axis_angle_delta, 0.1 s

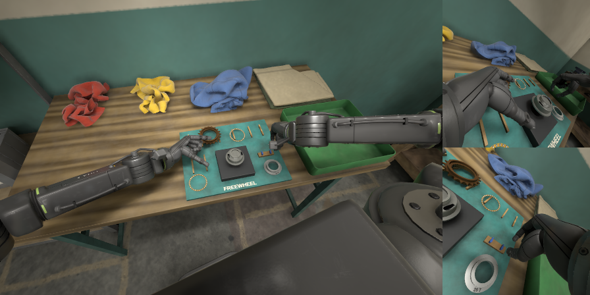R 392 -333 64, 0 0 -100, 97 -24 0, 8, tips 13 24 104, 13 53 105, 5 37 62, -8 34 55, -18 33 50. L 444 -120 78, -40 -85 -35, -90 43 0, 61, tips 13 11 103, 13 -89 104, 5 -37 63, -8 -33 56, -18 -33 50. Base. Head -23 54. Camera 120 -30 562, 53 -23 -81, -39 -92 0

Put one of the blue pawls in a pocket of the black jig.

right position: 0.0 0.0 0.0; gripper: 1.2; thumb: 0.0 -0.3 0.0; index: 0.0 0.4 0.0; middle: 0.0 0.0 0.1; ring: 0.0 0.0 0.0; little: 0.0 0.0 0.0
left position: 0.0 0.0 0.0; gripper: 6.1; thumb: 0.0 0.0 0.0; index: 0.0 0.0 0.0; middle: 0.0 0.0 0.0; ring: 0.0 0.0 0.0; little: 0.0 0.0 0.0
base: 0.0 0.0 0.0
